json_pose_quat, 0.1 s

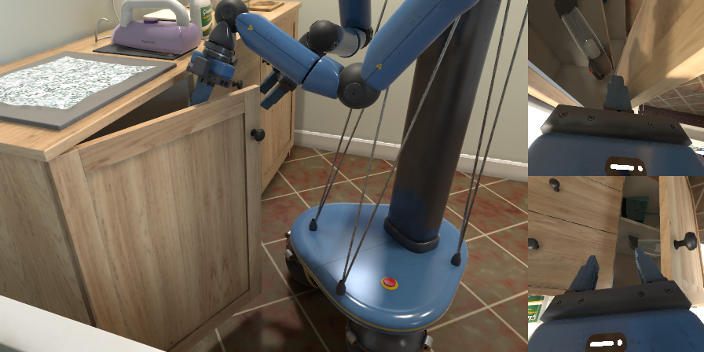R 296 -227 290, 55 -38 -75, 33 92 -23, 66. L 521 -124 330, 48 9 -88, -47 87 -16, 0. Camera 764 772 702, -36 -78 -52, -91 42 0
{"right": {"position": [0.296, -0.227, 0.290], "rotation": [0.316, 0.122, 0.926, -0.164], "gripper": 0.066}, "left": {"position": [0.521, -0.124, 0.330], "rotation": [0.249, -0.256, 0.934, -0.019], "gripper": 0.000}}

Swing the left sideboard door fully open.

{"left": {"position": [0.515, -0.107, 0.328], "rotation": [0.256, -0.246, 0.935, -0.006]}}
